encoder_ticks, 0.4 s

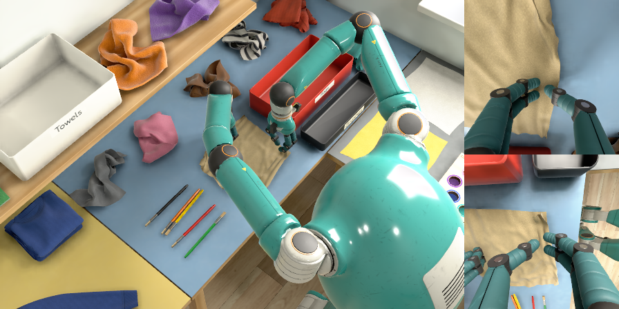R joints 129 66 -98 123 -80 72 82, 419 -128 88, -1 0 -100, -100 1 1, 6, tips 0 -12 145, 12 11 146, -12 11 147. L joints 121 14 -96 41 -74 77 50, 607 -70 17, 0 0 -100, 100 -1 0, 6, tips 0 13 145, 12 -10 146, -12 -10 146. Torso joints 365. Base. Camera -223 768 1614, 39 -41 -82, -76 -65 -4
3514,2799,933,3451,1135,2863,2976,6,0,-12,145,12,11,146,-12,11,147,3423,2204,959,2513,1211,2921,2622,6,0,13,145,12,-10,146,-12,-10,146,365,0,0,2048

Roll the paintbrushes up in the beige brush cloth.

3480,2748,929,3363,1117,2850,2937,6,0,-12,145,12,10,146,-12,11,147,3419,2201,958,2507,1210,2918,2619,10,0,15,147,12,-11,146,-12,-11,147,365,0,0,2048
